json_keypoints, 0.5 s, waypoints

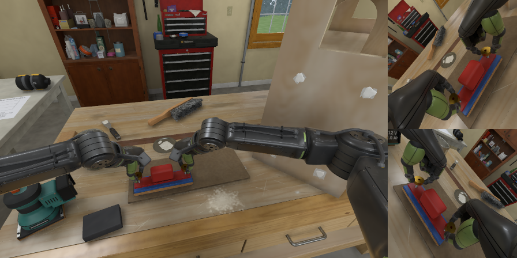R 536 -76 81, 0 1 -100, 89 45 1, 12, tips 16 28 124, 15 64 125, 6 45 63, -10 42 56, -22 42 51. L 533 74 81, -1 1 -100, -92 40 1, 11, tips 15 -28 124, 15 -64 125, 6 -45 63, -10 -43 56, -22 -42 51. Base. Head -12 36. Camera 110 -18 552, 79 -17 -59, -21 -98 0
{"right": {"points": [535.8, -77.9, 201.2, 521.9, -83.4, 81.1, 550.2, -69.3, 81.3], "thumb": [15.5, 27.6, 124.3], "index": [15.1, 63.6, 125.2], "middle": [6.5, 44.8, 62.7], "ring": [-9.7, 42.4, 55.9], "little": [-22.0, 41.6, 50.8]}, "left": {"points": [534.0, 72.9, 201.4, 518.4, 79.9, 81.6, 547.3, 67.3, 81.2], "thumb": [15.0, -27.8, 124.4], "index": [15.1, -64.0, 125.1], "middle": [6.4, -44.6, 63.1], "ring": [-10.2, -42.5, 56.0], "little": [-22.0, -42.1, 50.9]}, "base": [0.0, 0.0, 0.000], "head": [-0.209, 0.630]}

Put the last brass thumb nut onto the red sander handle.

{"right": {"points": [536.1, -77.7, 193.4, 527.4, -80.6, 73.3, 545.3, -71.7, 73.5], "thumb": [16.3, 41.4, 120.7], "index": [17.7, 50.8, 121.4], "middle": [6.5, 44.8, 62.6], "ring": [-9.8, 42.5, 55.8], "little": [-21.6, 41.6, 50.7]}, "left": {"points": [534.0, 73.3, 192.5, 523.7, 78.0, 72.7, 542.0, 70.1, 72.4], "thumb": [16.0, -42.8, 120.4], "index": [17.2, -50.7, 121.1], "middle": [6.4, -44.7, 63.1], "ring": [-10.6, -42.0, 56.4], "little": [-21.7, -42.2, 51.1]}}
